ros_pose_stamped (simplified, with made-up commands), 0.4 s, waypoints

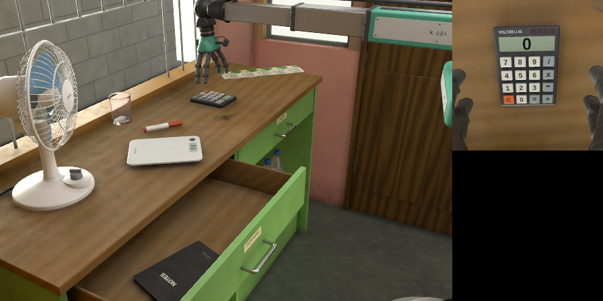R 942 -158 253, -11 2 -99, 19 98 0, 126, tips 18 -74 147, 18 74 147, -18 74 147, -18 -74 147. Camera 279 1451 805, 32 -83 -45, -94 -35 -2
pose: {position: {x: 0.9415, y: -0.1582, z: 0.2526}, orientation: {x: -0.095, y: -0.994, z: -0.006, w: 0.057}}
gripper: {position: 0.1261}
thumb: {thumb_x: 0.0184, thumb_y: -0.0738, thumb_z: 0.1467}
index: {index_x: 0.0184, index_y: 0.0736, index_z: 0.1467}
middle: {middle_x: -0.0184, middle_y: 0.0736, middle_z: 0.1467}
ring: {ring_x: -0.0184, ring_y: -0.0736, ring_z: 0.1467}

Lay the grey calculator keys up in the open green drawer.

pose: {position: {x: 0.9416, y: -0.1581, z: 0.2009}, orientation: {x: -0.095, y: -0.994, z: -0.006, w: 0.060}}
